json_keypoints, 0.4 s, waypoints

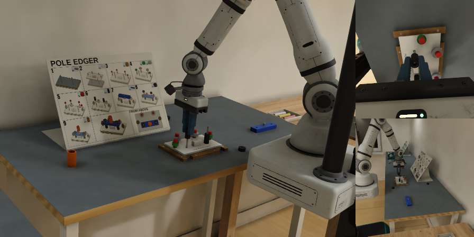R 401 198 84, 0 0 -100, 100 -10 0, 16. Base. Camera -563 1262 614, 65 -68 -33, -70 -71 8
{"arm": {"points": [401.1, 198.2, 204.5, 383.4, 199.9, 84.4, 419.1, 196.5, 84.5]}, "base": [0.0, 0.0, 0.000]}

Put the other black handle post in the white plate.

{"arm": {"points": [400.6, 198.0, 193.2, 390.5, 199.1, 73.3, 410.4, 197.2, 73.2]}, "base": [0.2, 0.0, 0.000]}
